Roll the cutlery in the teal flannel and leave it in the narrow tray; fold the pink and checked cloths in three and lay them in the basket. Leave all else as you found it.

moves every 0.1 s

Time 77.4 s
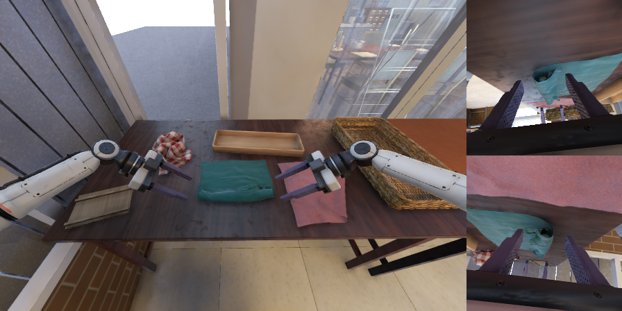C544 R543620332425566501499500400075e625557265 L462620333575566499501500600076e381567265 E500545

hold
L501501500500500500497
R497502501 L503502500500500500497
R494504501500500500497 L507504499
R489508500 L513507500
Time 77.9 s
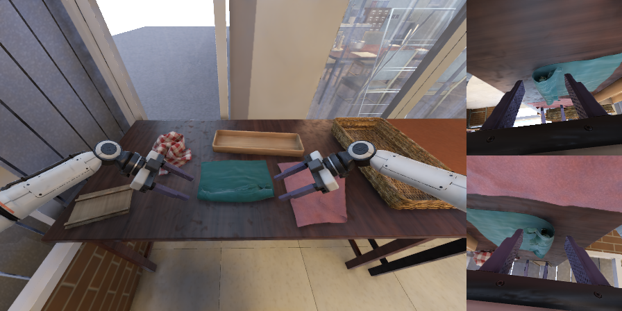C544 R542620332425566501499500400075e625558266 L464620333575566499502500600073e381568265 E500545

R484511500 L518511500
R482514500 L520514500
R484515500 L519515500
R487514500 L515513500
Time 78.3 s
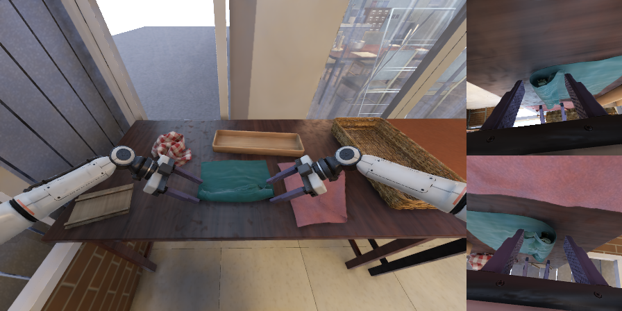C544 R535626332425566501499500400072e622561269 L472626333575566499502500600073e385572268 E500545

R492512500 L509511500
R495508500e498500503 L505508500
R498504500501500500482 L502505500500500500481
R499502501 L501503500
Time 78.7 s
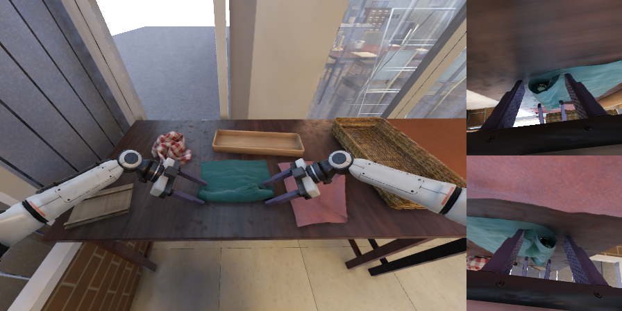C544 R532629332425566501499500400072e620562270 L474629333575566499502499600073e387574269 E500545

R500501503500500500464 L500503502499500500463
R500501505 L500503504
R500501507499500500460 L500503505499500501490
R500501508499500500490 L500503506499500501490
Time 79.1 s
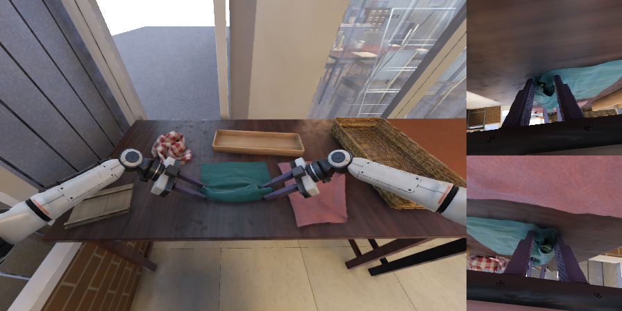C544 R532629334425566501499500400029e619562271 L475629335576565499501499600035e388574270 E500545

R500501509500500500490 L499503509499500501490
R500501510500500499490 L499503510500500501490
R500501510500500499490 L499503510500500501490
R501501509500500500490 L499503508499500501490
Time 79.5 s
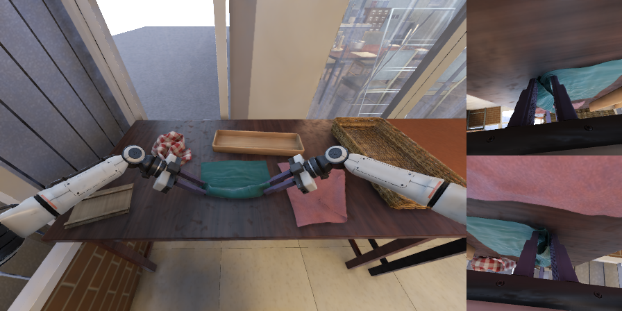C544 R532629338425566501499500400019e617563274 L475629339576566499502499600025e391574272 E500545

R501501507500500500491 L499503508499500501490
R500501506500500500491 L500503506500499500490
R500501504500501500490 L499503504500499500490e500497503
R500501502500501500495 L499503501499500501492e500497502
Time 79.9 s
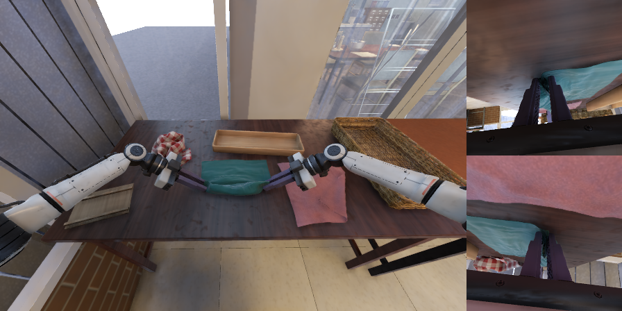C544 R532629340425566501499500400010e616564275 L475629341576565499501500600016e392574274 E500545

R500502500500500499495 L499503500500500501492e500499501
R500502500500500499495 L499503500500500501491
R500501500499500500493 L499503500499500501493
R500501500499500500494
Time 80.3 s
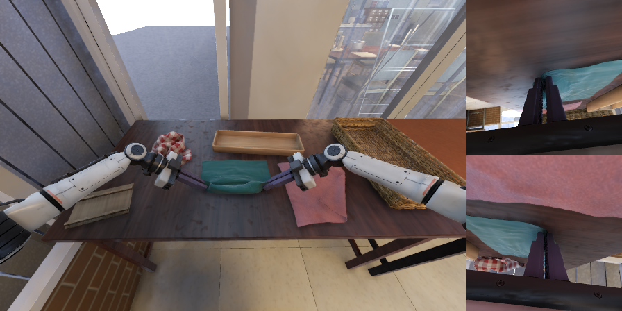C544 R532629340425566501498500400005e616564275 L475629341576566499502500600007e392574275 E500545

hold
hold
hold
hold
